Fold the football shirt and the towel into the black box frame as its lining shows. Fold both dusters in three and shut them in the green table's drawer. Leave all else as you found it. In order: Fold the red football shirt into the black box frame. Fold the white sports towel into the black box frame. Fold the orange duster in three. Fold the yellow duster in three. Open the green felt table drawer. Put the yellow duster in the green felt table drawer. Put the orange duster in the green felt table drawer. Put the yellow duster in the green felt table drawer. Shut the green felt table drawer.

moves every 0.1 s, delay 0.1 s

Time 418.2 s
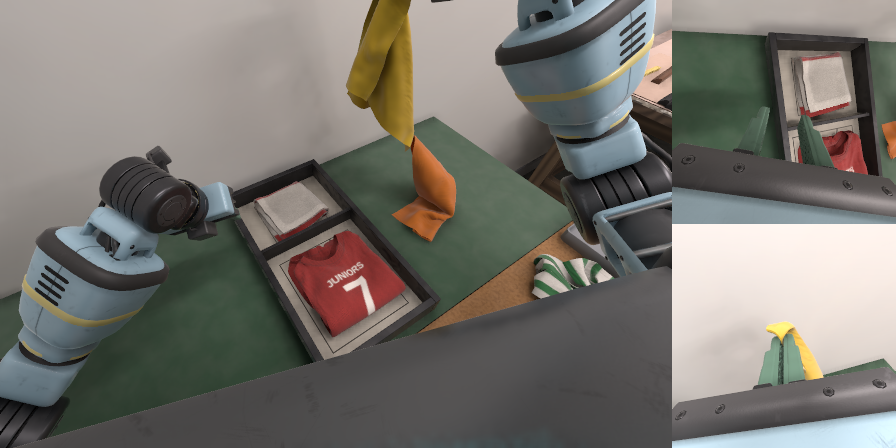C552 R524530391456531584589500546002e590572316 L450613341506585553595479522036e409603255 E485552

hold
R498497497 L510498503504503500503
R496494494501499501500 L521496505508506501507
R495493493502498501500 L526496505510507502500
R496493494502498501500 L526496505511506502503
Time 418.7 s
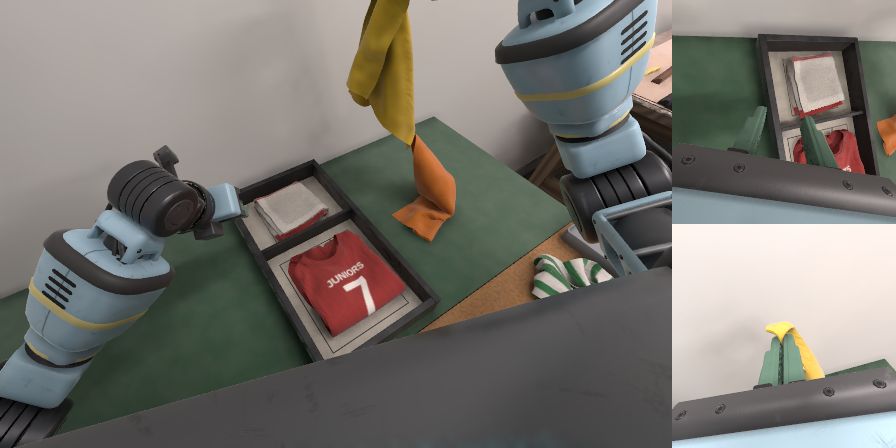C552 R523528389455530584588501547002e589572317 L456612342508580559597479515043e411604255 E485552

R496493495502499501500 L525495506511506501500
R496492494502499502500 L525495506510507501504
R496493494502499501500 L525496505510507501500e505502501
R496493494502499501500 L525496505510506501503
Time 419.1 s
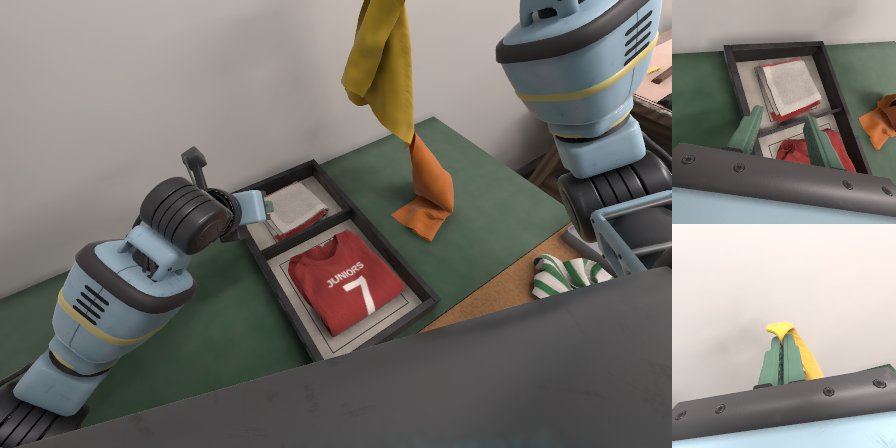C552 R521525387453526584587501549002e589571317 L467610345513571570598480503050e414606255 E485552

R496493494503499501500 L525495505510506502500
R496493494503499501500 L525495504510506502503
R496493494502498501500 L525495504510507501500
R496493494502498502500 L525495505510507501504
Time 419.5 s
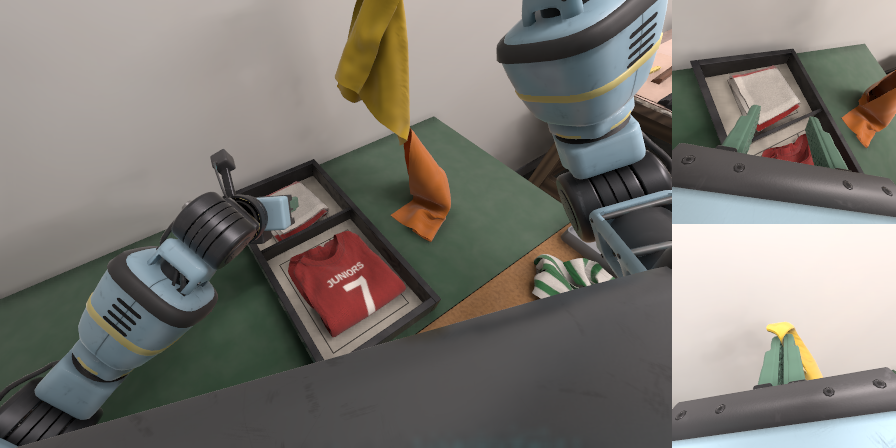C552 R519522384451523584587500550002e588571317 L478608346518560578598483491056e418607255 E485552

R496493494 L525495505510506501500
R496493495502499501500 L525496504510506501500
R496492494502499501500 L525498505509506501500
R496493494502499501500 L525501506508505501500e509501504
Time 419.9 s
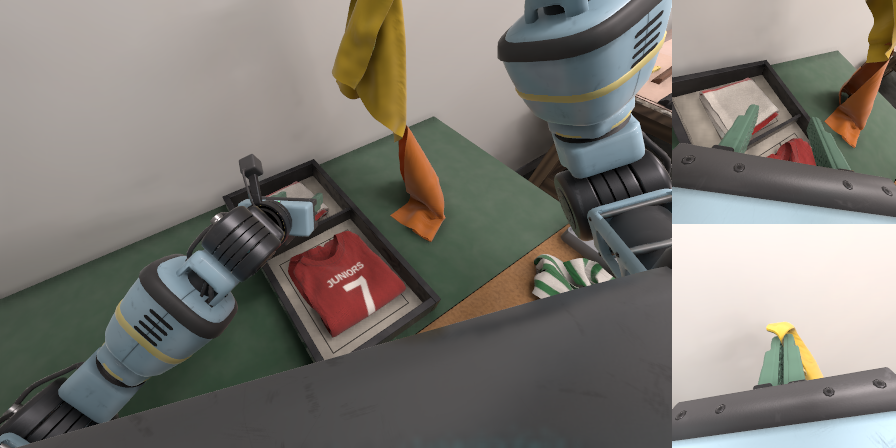C552 R517519382449519584586500552002e587571317 L489606349525548584597487479060e422609255 E485552

R496493494502499501500e501498501 L526502507508505501500
R496494495502499501500e501498500 L526502507508505501503
R496492494502498502500e500498500 L525501507508505501500
R495493494502498502500 L525502506507505501500
